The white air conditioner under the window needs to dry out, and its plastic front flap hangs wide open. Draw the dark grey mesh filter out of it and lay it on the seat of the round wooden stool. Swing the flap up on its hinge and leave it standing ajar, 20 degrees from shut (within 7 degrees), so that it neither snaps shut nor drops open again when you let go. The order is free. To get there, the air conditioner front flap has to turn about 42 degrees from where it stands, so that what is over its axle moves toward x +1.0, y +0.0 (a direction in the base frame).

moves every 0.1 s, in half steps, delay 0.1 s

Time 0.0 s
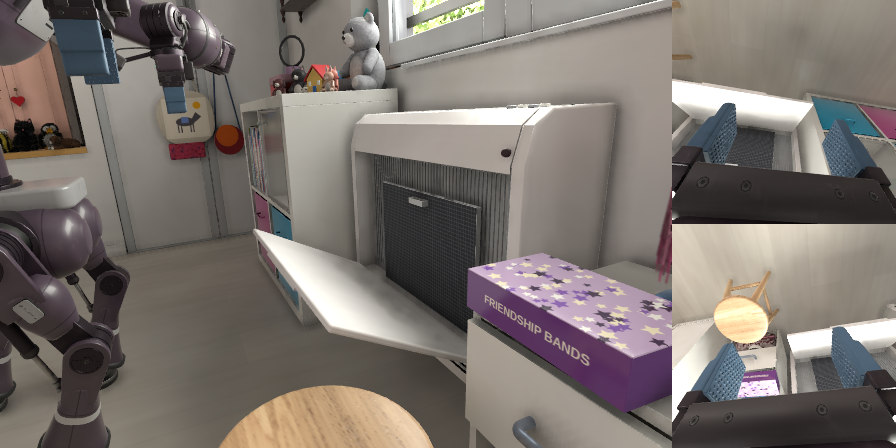C516 R433489370500600499462501592094e373413316 L412496482501600500461500592094e413456568

hold
R500508500499500502500e497516501 L498508499499500502500e492534499
R498524499e491540505 L496526498e479594493
R498540499499500502500e485558509 L496544498498500504500e470644483
R500546500e484562512 L498548499e467656475
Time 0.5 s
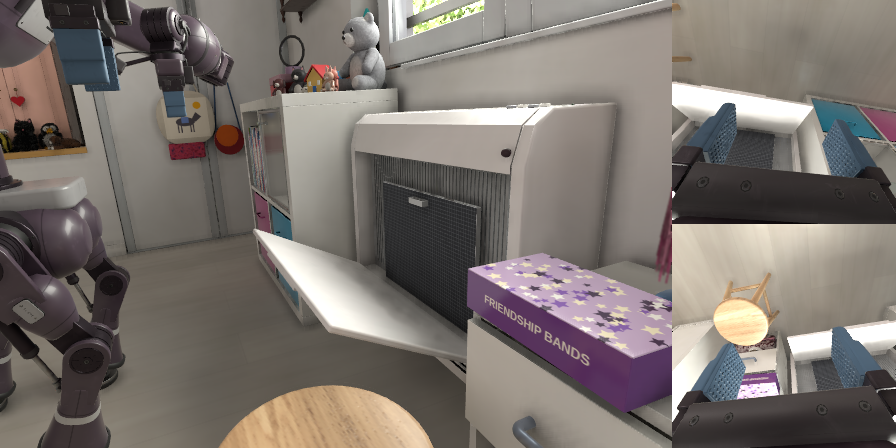C516 R433492370499600499462501592094e373416316 L411500481499600499462500592094e411464568

R502540501e484556512 L502540501501500498500e469644467
R502528501501500498500e492528509 L503524499e474606469
R502512501502500496500e500492504 L504508500502500495500e489550480
L504498502
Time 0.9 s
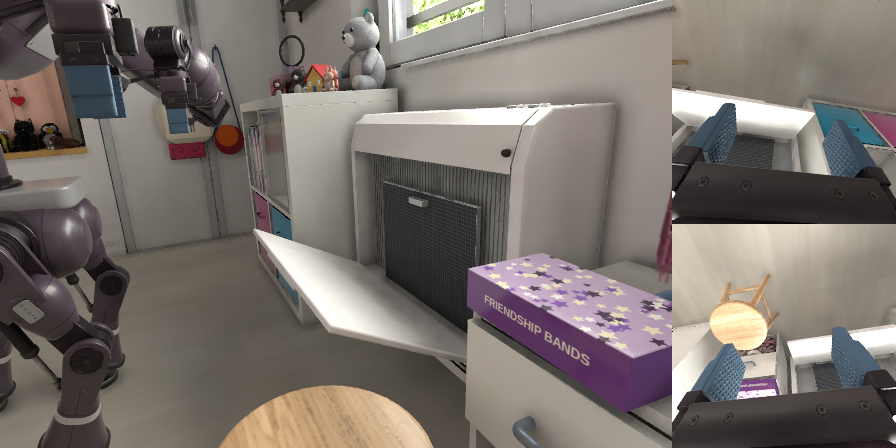C516 R433499370499600499462501592094e370427318 L412507481499600499461501592094e405493562

L500498500
hold
hold
R511506514
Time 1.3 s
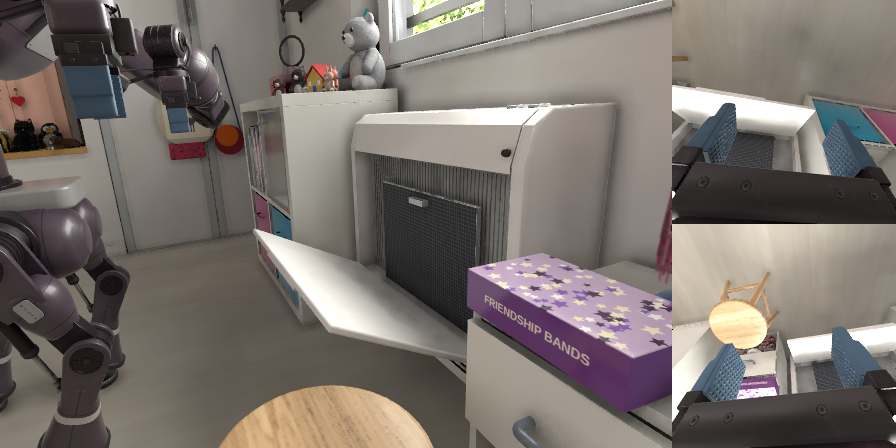C516 R433499370500600499462501592094e370424318 L412507482501600500461500592094e405493561

R524514530502500496500
R545526552503500493500
R555532568506500487500 L500500500
R568536580507500484500
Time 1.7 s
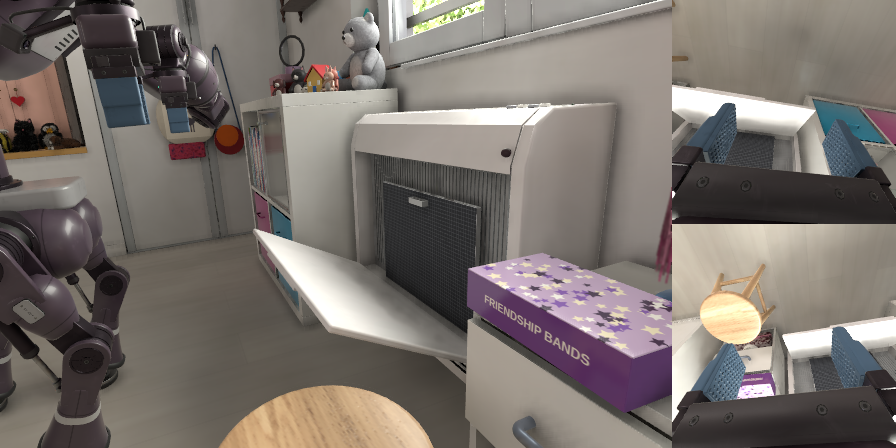C516 R439503378504600501462501593094e379428318 L412506482501600500461500592094e405494561

R570538583509500480500
R571538586510500478500
R571540586510500478500
R569538583510500478500e618510539
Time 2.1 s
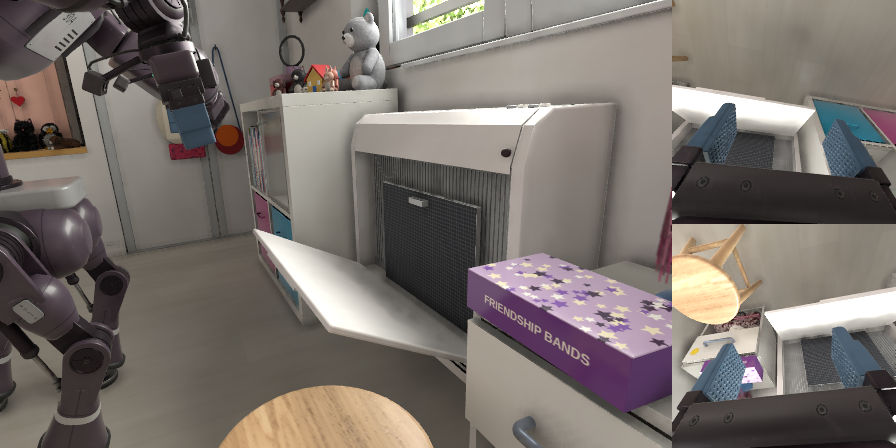C516 R454511395518598506462501593094e402435320 L412506482501600500461500592094e405493561

R564534578510500478500e626478551
R551528564510500482500e616454555
R537520545507500488500e588458549
R528516532504500491500e546496529
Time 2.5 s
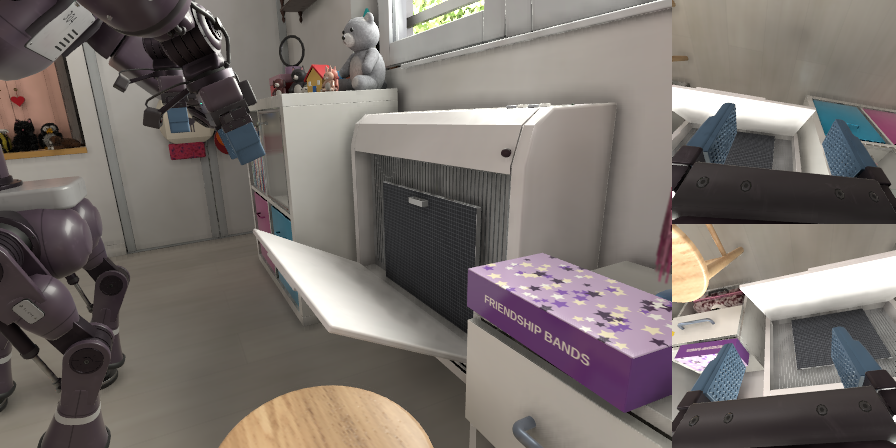C516 R466517409531594512462501593094e428432330 L412507482501600500461500592094e405493561

R527514529504500491500e518538510
R528512530504500491500e498570499
R528516532504500491497e488590497
R539522546506500487500
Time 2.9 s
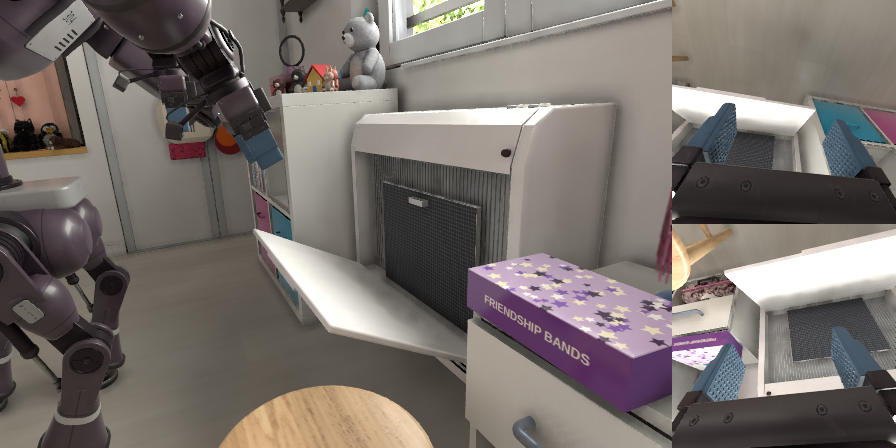C516 R472520415537592514462501593094e434437334 L412506482501600500461500592094e405493561

R552526560507498484500
R563532571509498480500
R570536579510500478500
R570538583510500476500
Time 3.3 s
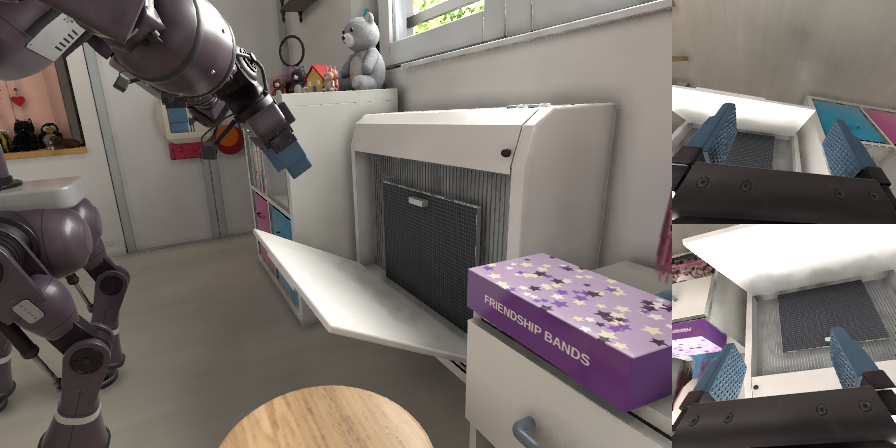C516 R483526428547586519462501592091e434461338 L412507482501600500461500592094e405493561

R573538587510500476500
R574538585510500478500e516592577
R574538585510500478500e517580582
R573538582510500478500e513574584
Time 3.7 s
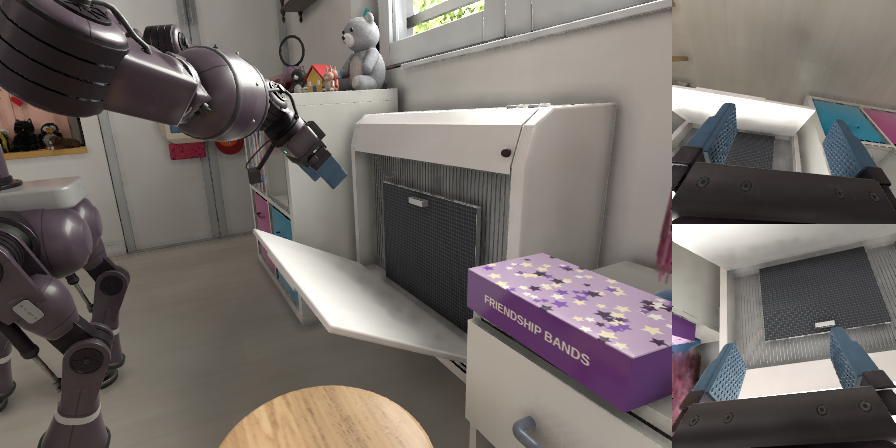C516 R498534445560576524462500592091e436484353 L412506482501600500461500592094e405493561

R570538583510500478500e510570587
R570538583510502476500e510562592
R570536583510502476500e508556595
R570536583510500476500
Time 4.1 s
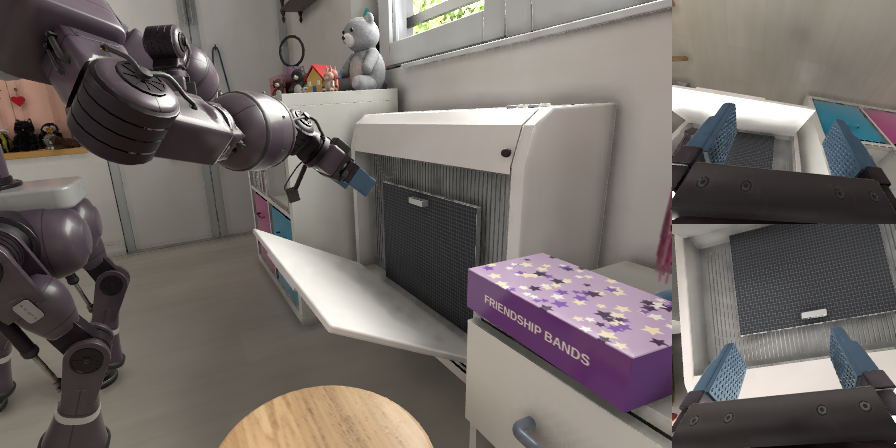C516 R512542463571564529462500593091e439498371 L412506482501600500461500592094e405493561

R572536584510500476500
R570536579510500476500
R567534571510500478500
R557532554508502482500e502518590
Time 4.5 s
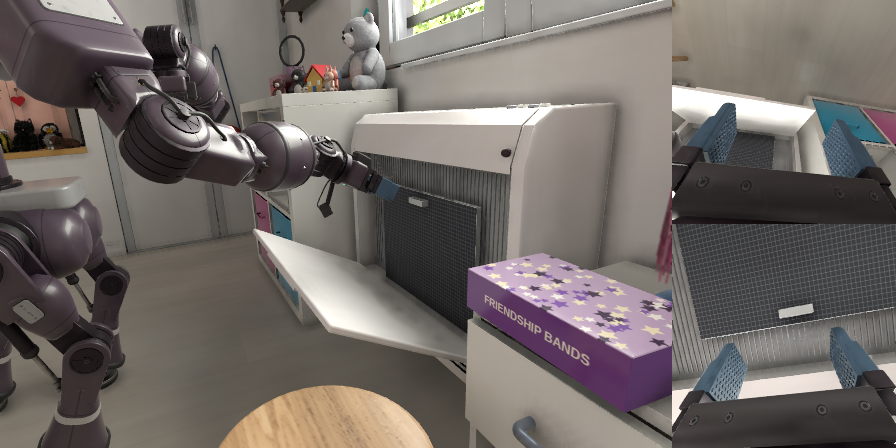C516 R527549480580550533462500592091e440507393 L412506482501600500461500592094e405493561

R542526534505502489500e504508565
R527516514502500495500
hold
hold
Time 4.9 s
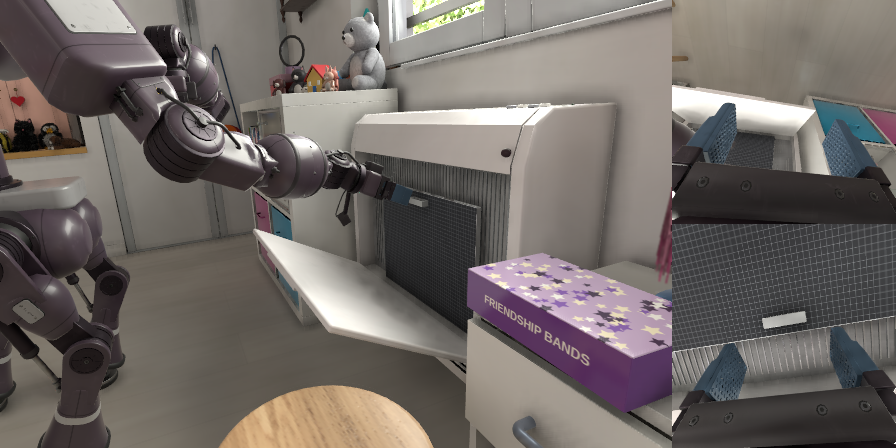C516 R534553488584543535461501592091e441510408 L412506482501600500461500592094e405493561

R500502496
hold
R506506501500500500496
R516514507
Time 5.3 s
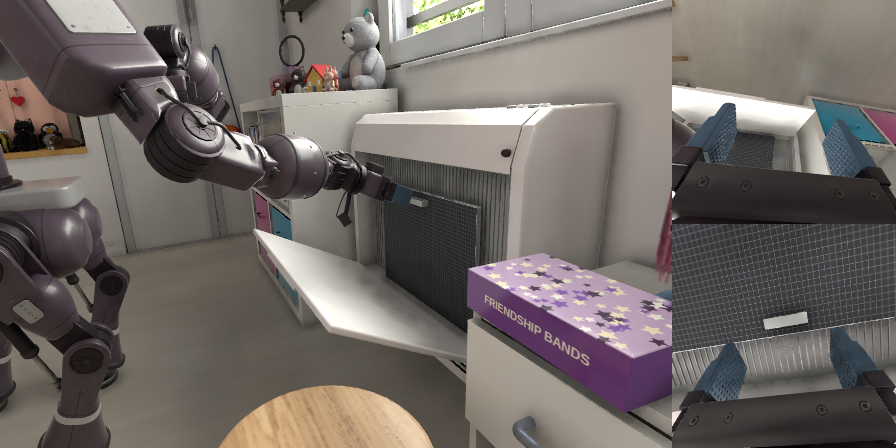C516 R534553487584543535462500592091e441510408 L412506482501600500461500592094e405493562

R528522515502502501492
R538528519
R541528520500500500493
R540524518
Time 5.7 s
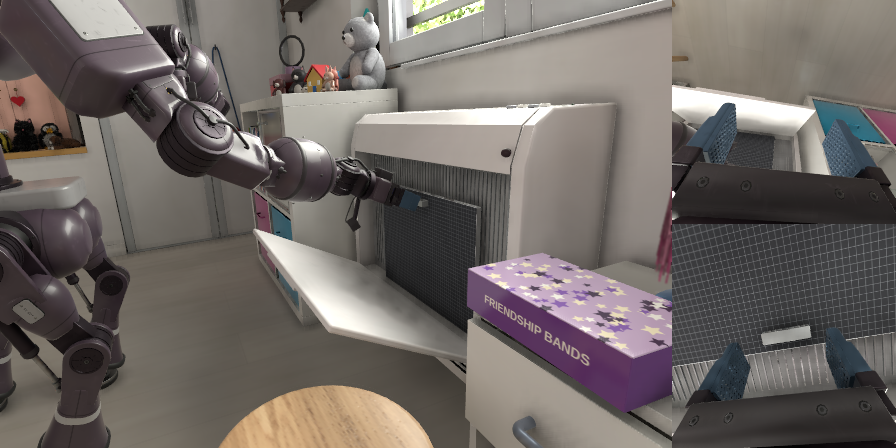C516 R541558490584542534462500593080e443509416 L412506482501600500461500592094e405493561

R533518514
R526514511
R518510510
hold
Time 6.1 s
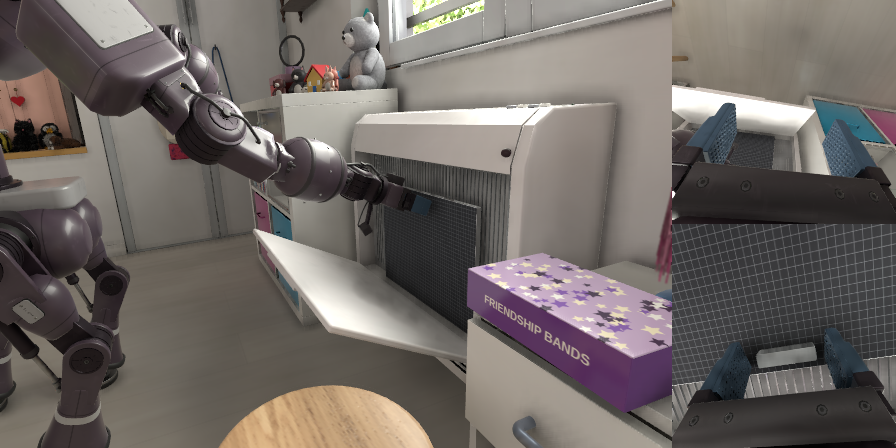C516 R547562493584542535462500592080e446506428 L412506482501600500461500592094e405493561

R502502501500500500497
hold
R501500498500500500460
R500500500500500500460
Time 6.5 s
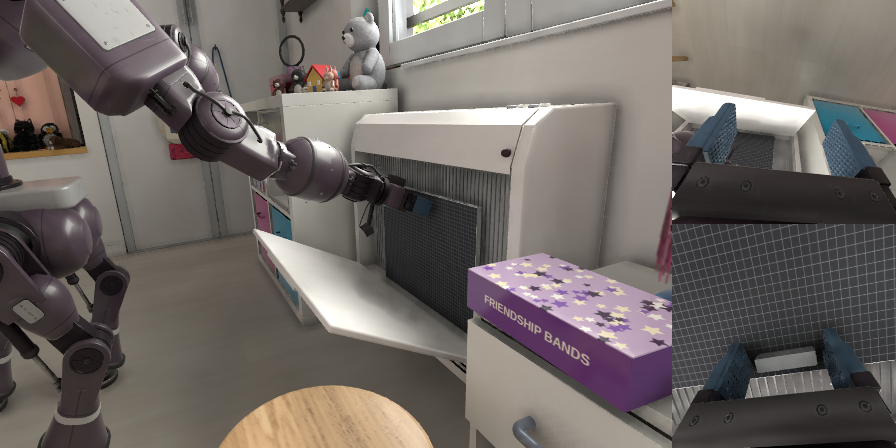C516 R548562493584542535462500592071e446505430 L412506482501600500461500592094e405493562

R500500500500500500460
R500500500500500500490
R500500500500500500490
R500500500500500500490
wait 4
R490488493
R476476490
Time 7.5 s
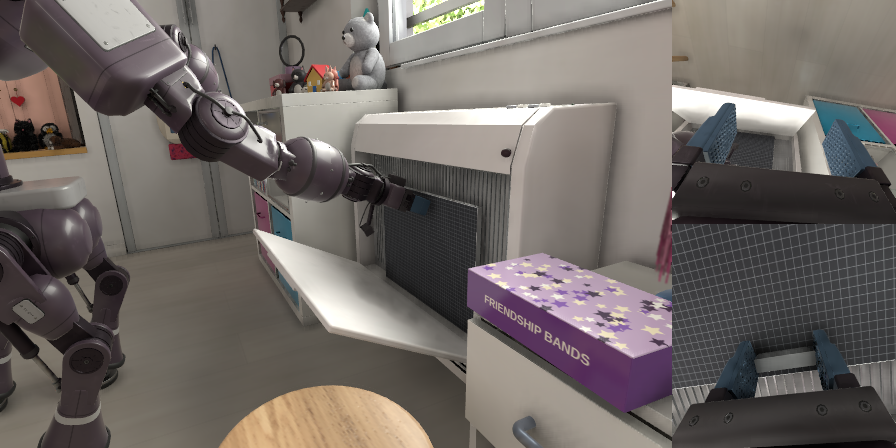C516 R548562493584542535462500592059e446505430 L412506482501600500461500592094e405493561

R463462484
R455452483e489512416
R445440476500500500500e489508406
R439430471497498501500
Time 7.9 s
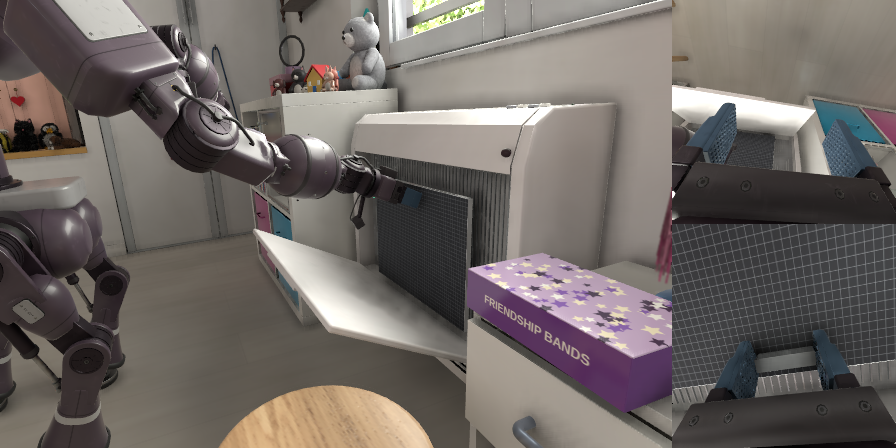C516 R541555490584543534462500592059e444508416 L412506482501600500461501592094e405493562

R437422464494494508500
R444416454494490515500
R452414444492486523500
R458418438490482528500e546412389
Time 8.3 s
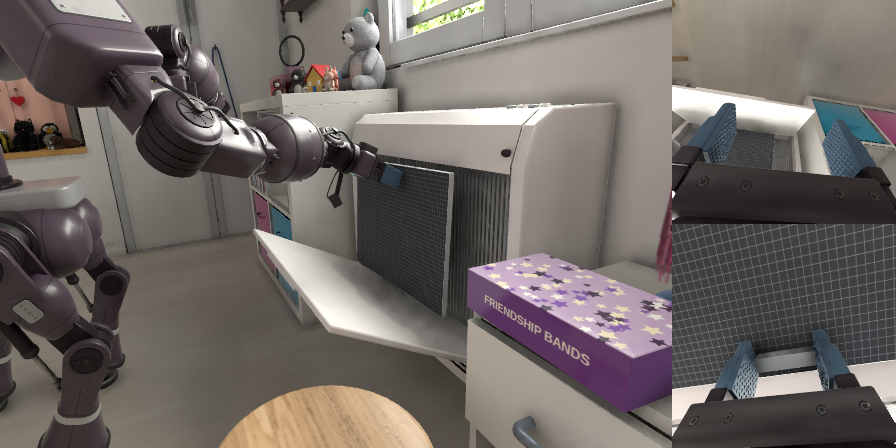C516 R529540483580549536459501591059e445505395 L412506482501600500461500592094e405493562

R464424432489480530500e549396395
R469430427488480532500
R471440426486480531500
R473448423484480530500
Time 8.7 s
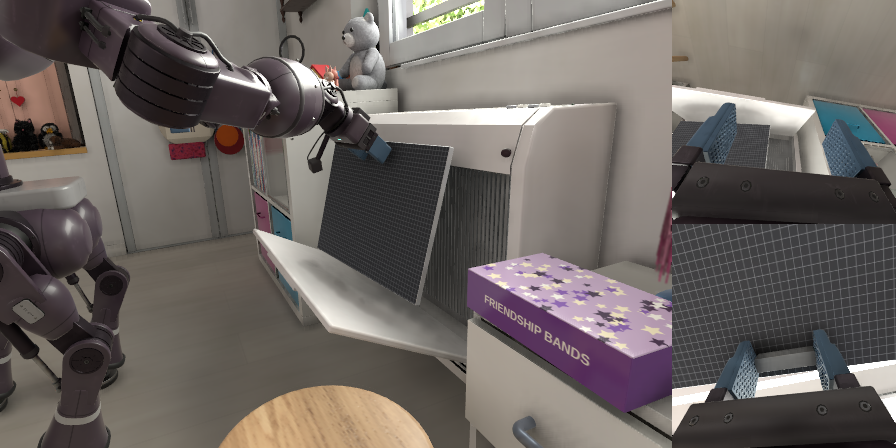C516 R520525470562567540448497585059e453486374 L412507482501600500461500592094e405493561

R472460420483478530500
R471468417482478527500
R468482414481478524500
R463494410479476523500
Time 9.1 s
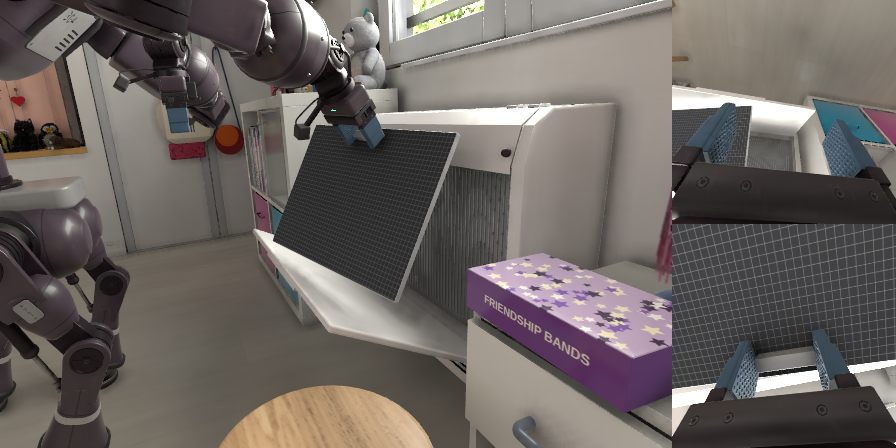C516 R514516454541582539436495577059e456465359 L412507482501600500461500592094e405493561

R461508409476474520500
R460518408473474517500
R458532407473474512500
R458542407474474510500
